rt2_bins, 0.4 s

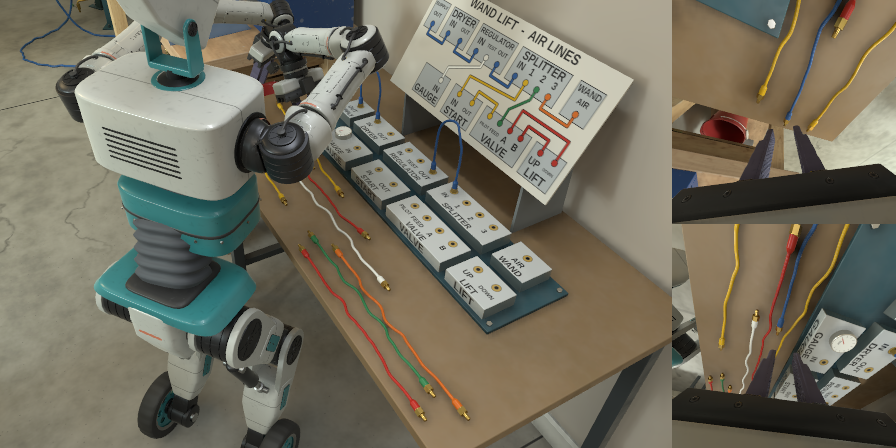R 433 -107 893, -16 -40 -90, 91 -42 2, 31. L 620 184 891, 10 42 -90, -99 12 -6, 35. Base. Camera -755 -718 1783, 68 32 -67, 43 -90 0

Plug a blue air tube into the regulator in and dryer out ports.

0 125 144 118 103 144 131 194 126 140 118 159 134 118 185 128 128 128
